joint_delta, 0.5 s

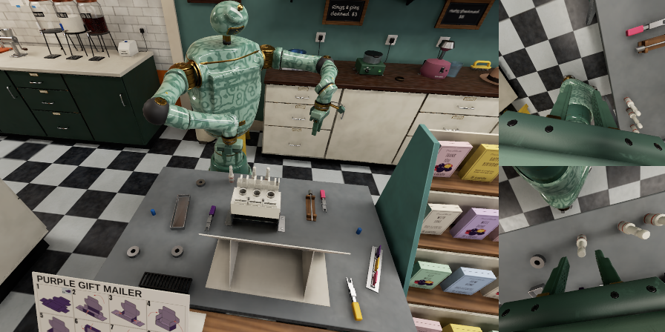R joints 98 46 -121 130 -130 80 -70, 326 -191 134, -1 0 -100, 72 70 -1, 45. L joints 91 41 -89 97 122 -109 -75, 491 199 237, 0 -1 -100, 25 -97 0, 34. Torso joints 385. Base. Camera 1063 -657 858, -59 47 -66, 61 79 1

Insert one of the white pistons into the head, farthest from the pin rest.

R436482481455450458521500 B500500500
